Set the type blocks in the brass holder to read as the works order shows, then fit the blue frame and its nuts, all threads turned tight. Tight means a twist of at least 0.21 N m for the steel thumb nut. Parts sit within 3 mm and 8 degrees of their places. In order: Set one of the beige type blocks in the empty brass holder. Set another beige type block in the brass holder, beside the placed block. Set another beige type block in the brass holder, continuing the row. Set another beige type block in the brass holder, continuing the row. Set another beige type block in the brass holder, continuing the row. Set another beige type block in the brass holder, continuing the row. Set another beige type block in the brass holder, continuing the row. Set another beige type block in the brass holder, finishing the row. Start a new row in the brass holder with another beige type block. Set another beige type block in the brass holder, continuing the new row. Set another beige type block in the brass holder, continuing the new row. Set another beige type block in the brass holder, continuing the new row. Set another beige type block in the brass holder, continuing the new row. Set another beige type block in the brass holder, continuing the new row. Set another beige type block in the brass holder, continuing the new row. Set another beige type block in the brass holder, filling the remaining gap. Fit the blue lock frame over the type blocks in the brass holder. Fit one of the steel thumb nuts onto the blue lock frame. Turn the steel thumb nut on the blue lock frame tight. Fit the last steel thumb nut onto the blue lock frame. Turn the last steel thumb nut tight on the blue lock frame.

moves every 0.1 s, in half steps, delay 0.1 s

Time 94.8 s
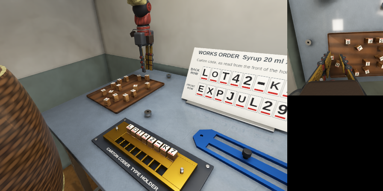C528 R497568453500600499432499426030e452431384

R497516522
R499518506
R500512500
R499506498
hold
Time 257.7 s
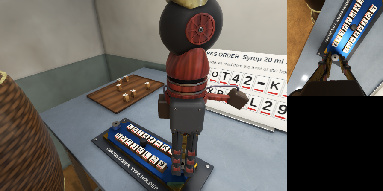C528 R516575311500600500517500599026e485405308

R498500500500550500500
R498500500500580500500
R498500500500600500500
R498500500500610500500
R498500500500612500500
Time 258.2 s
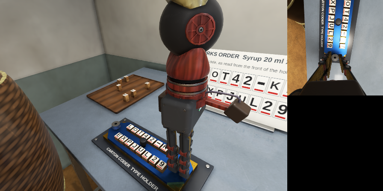C528 R516575311500600500565500576026e485406308

R498500500500612500500
R498500500500614500500
R498500500500614500500
R498500500500612500500
R498498500500612500500
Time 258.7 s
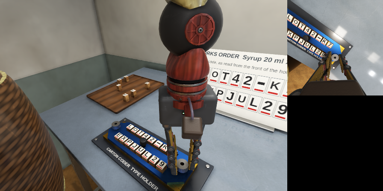C528 R516575311500600500598500481026e485406308

R498498500500612500500
R498498500500612500500
R498498500500614500500
R498498500500614500500
R498498500500612500500
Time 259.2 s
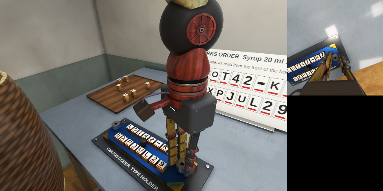C528 R516575311500600500543500410026e485406308

R498498500500610500500
R498498500500612500500
R498498500498612500500
R498498500498612500500
R498498500500610500500
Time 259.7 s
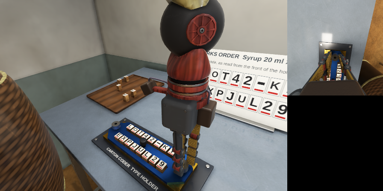C528 R516575311500600500434500425026e485406308

R498498500500610498500
R498498500498612500500
R500498500500612500500
R500498500500612498500
R500496500500612498500
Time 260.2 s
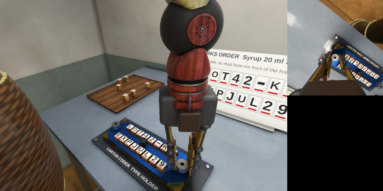C528 R516575311500600500402500519026e484406308

R500496500498610500500
R500494500498606500500
R500492500500582498500
R498492500500554498500
R498492500500526498500
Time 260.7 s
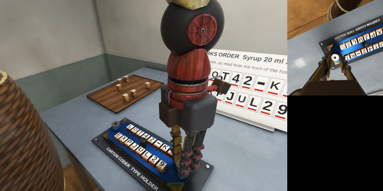C528 R516575311499600500459500591026e484406308

R500492500500508498500
hold
hold
R498494500500500500510
R498496500
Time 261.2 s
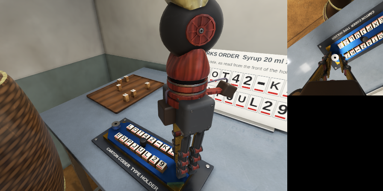C528 R516575311500600500470500595026e484406308

R498496500500496498500
R498496500500492498500
R498498500500494500500
hold
hold
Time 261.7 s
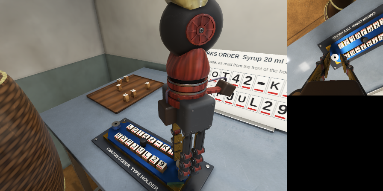C528 R516575311500600500467500594036e484406308

R497496497
hold
hold
hold
R498496500500476500500
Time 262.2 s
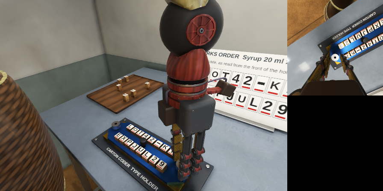C528 R516575311500600500467500594036e484406308

R498496500500450500500
R498496500500422500500
R496496499500400500500
R496496499502390500500
R497496497502390500500
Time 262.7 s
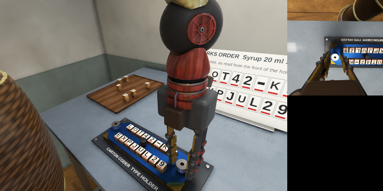C528 R516575311500600500416500555036e484406309

R499496498500390500500
R498496500500388500500
R498498500502388500500
R497498497502390500500
R497496497500390500500
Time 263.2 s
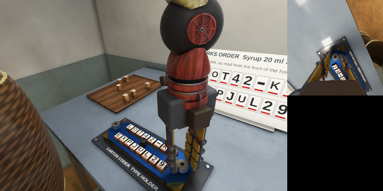C528 R516575311500600500411500455036e483406308

R498494500500390500500
R498496500500388500500
R498496500502388500500
R498496500502390500500
R499496498500390498500
